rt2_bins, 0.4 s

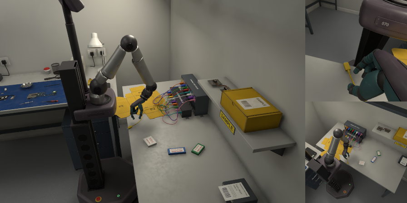R 284 -77 911, -5 -44 -90, -99 12 0, 14, tips 15 27 124, 15 68 125, 6 43 74, -10 40 66, -21 39 59. Base. Camera 205 -1341 1819, 13 84 -53, 98 -17 -4

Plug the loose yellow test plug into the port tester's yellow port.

0 121 125 124 115 130 72 218 128 128 128 128 128 128 128 128 128 128 128 128 128 128 128 128 128 128
